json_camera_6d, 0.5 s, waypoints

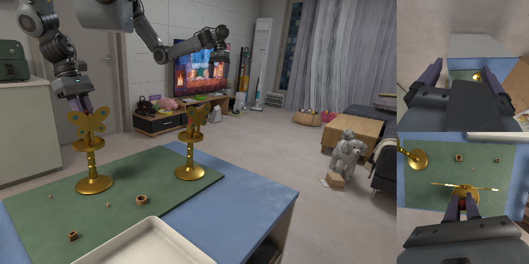R -335 -41 676, 31 94 17, -45 30 -84, 19. L 101 -290 1165, -6 98 18, 65 17 -74, 94. Base. Camera 456, 5 -94 -34
{"right": {"position": [-0.335, -0.041, 0.676], "rotation": [0.841, -0.183, -0.509, -0.446, 0.295, -0.845], "gripper": 0.019}, "left": {"position": [0.101, -0.290, 1.165], "rotation": [0.759, -0.068, 0.647, 0.648, 0.173, -0.742], "gripper": 0.094}, "base": [0.000, 0.000, 0.000]}

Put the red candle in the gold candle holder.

{"right": {"position": [-0.336, -0.029, 0.681], "rotation": [0.842, -0.184, -0.508, -0.446, 0.293, -0.846], "gripper": 0.000}, "left": {"position": [0.101, -0.290, 1.166], "rotation": [0.759, -0.068, 0.647, 0.648, 0.173, -0.742], "gripper": 0.094}, "base": [0.000, 0.000, 0.000]}
